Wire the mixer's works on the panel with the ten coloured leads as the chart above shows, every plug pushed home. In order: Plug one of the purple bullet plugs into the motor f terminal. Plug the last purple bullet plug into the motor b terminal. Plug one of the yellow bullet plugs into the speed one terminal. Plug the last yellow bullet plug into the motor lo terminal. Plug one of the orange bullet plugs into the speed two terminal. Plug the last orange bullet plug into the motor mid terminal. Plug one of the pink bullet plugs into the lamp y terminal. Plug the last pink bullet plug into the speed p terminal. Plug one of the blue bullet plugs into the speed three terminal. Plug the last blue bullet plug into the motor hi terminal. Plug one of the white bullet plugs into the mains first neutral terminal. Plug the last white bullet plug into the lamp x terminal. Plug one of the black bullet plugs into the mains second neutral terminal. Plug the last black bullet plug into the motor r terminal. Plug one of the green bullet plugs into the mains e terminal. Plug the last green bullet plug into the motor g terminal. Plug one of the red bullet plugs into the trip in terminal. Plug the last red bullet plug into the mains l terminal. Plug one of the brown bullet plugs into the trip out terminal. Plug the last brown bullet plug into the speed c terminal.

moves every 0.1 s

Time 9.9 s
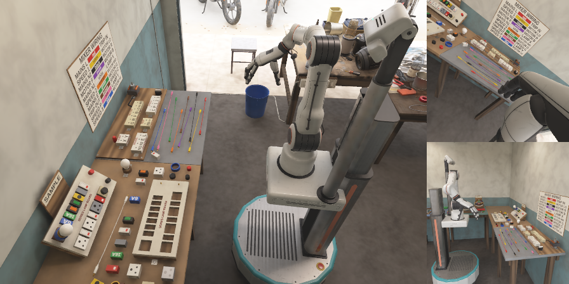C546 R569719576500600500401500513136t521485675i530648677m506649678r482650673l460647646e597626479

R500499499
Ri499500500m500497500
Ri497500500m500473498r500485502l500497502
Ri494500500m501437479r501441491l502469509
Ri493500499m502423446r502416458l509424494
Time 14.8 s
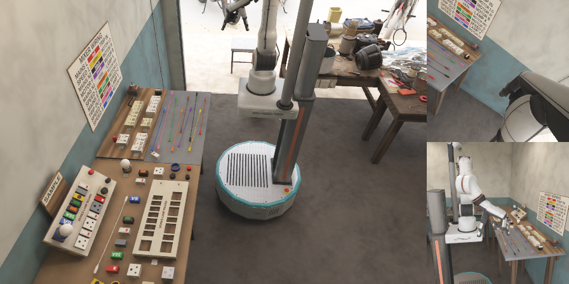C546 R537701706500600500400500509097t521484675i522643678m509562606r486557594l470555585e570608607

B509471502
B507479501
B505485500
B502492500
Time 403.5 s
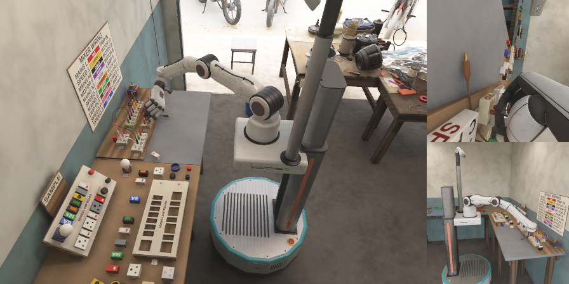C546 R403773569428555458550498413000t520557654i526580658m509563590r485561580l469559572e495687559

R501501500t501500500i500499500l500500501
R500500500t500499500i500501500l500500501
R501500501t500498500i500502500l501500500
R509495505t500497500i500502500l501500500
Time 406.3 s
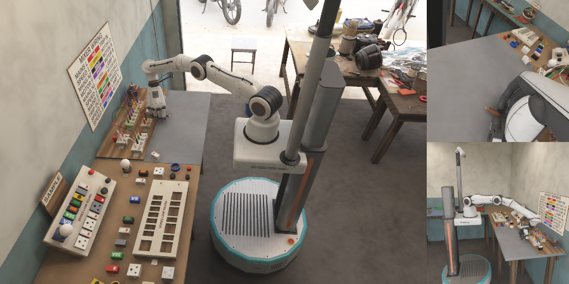C546 R427787587506599510514509401008t524546655i525588657m509561605r486557594l470555585e489684553

R501507499
hold
hold
R501501500501500500500t500503500i500499501
Rt500505500i500496501
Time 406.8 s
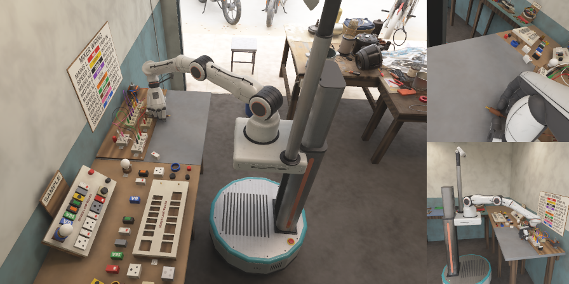C546 R427788587506599510514509401007t524546655i525588656m509561605r486557594l470555585e489685553

hold
Rt500504500i500496501
Ri500496501
Rt500502500i500496501
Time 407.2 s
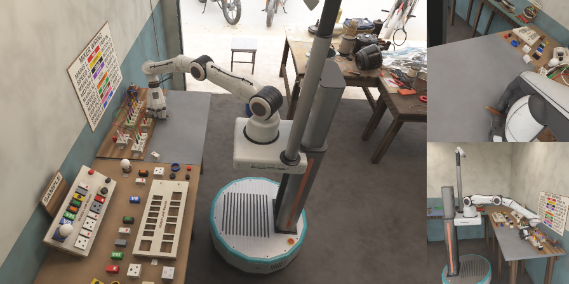C546 R427787587506599510514510401000t524551655i526583656m509561605r486557594l470555585e489685553

Rt500503500i500496501
Rt500504500i500496501
Rt500501499i500499500
Rt501502498i501497498m500500497r500501497l500501497
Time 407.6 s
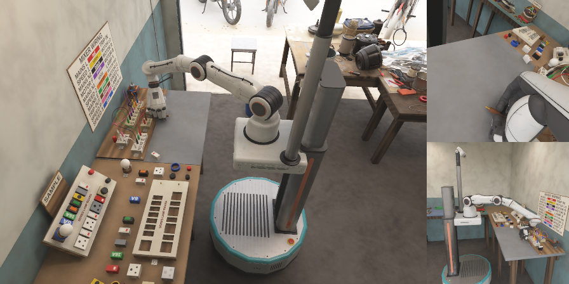C546 R427787587506599511514510401000t524553655i526581657m509561605r486557594l470555585e489685553

Rt501505496i501495496m500500495r500500496l501500496
Ri501495498r500500496l501501496
Rm500500495r500500496l501501496
R501498499m500500496r500500496
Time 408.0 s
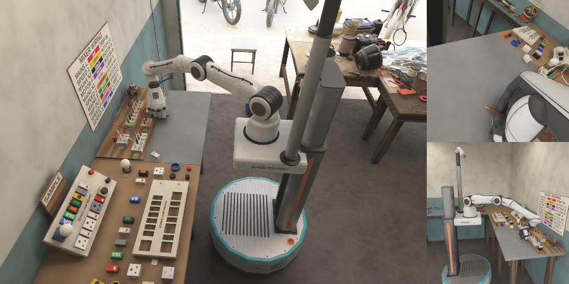C546 R427788587506599511514510401000t525553654i526580655m509561600r486557589l470556580e489685553

R501497499m500500496r500501496l500501497
R501494499i501495498m500500496r500501496l500501497
R501491499m500500496r500501496l500501497
R501487499m500500496r500501496l500501497
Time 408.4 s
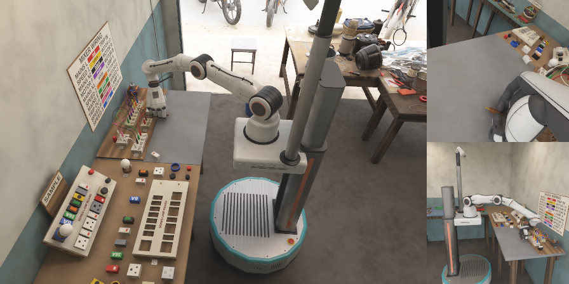C546 R427786587506599511514510401000t525553653i526580656m509562594r486558584l470558576e489683552

R501485499t501505499m500501496r500501496l500501497
R501484499
R500485500m500502498r499502498l500501498
R500490500
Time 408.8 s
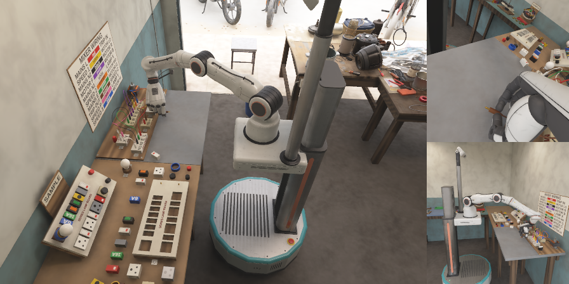C546 R427779587506599511514510401000t525553654i526580656m509563590r486559580l469559573e490679552

hold
hold
R501499499
R501497499t501507497i501492497r500501500
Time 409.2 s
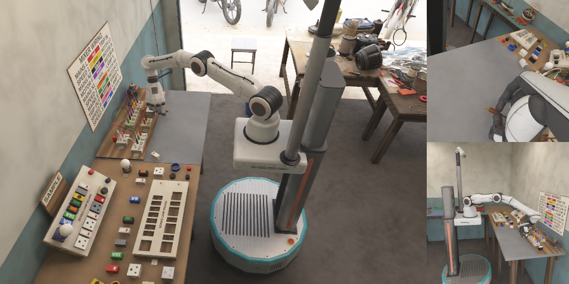C546 R427779587506599511514510401000t525554654i526580656m509564589r486560580l469560572e490679552

R501488498t502512494i502488494m500500501l501499501
R500479497500501501500t502514494i502487493
R498474494500506506500t502514493i502487492m500500499l501500500
R497474492500511511500m500500499
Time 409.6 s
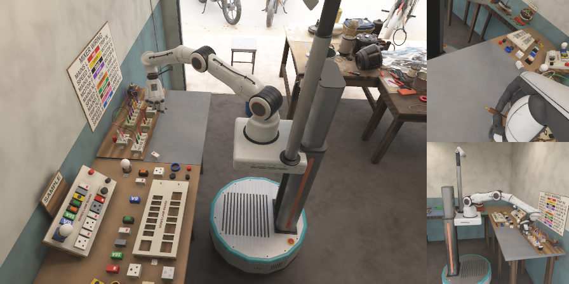C546 R427773587504599511512510401000t525554654i526579656m509564590r486561580l469559573e492670551

R498477492501513515500
R499483492502513517500i503487493
R499487492503514519500
R498490492505515521500
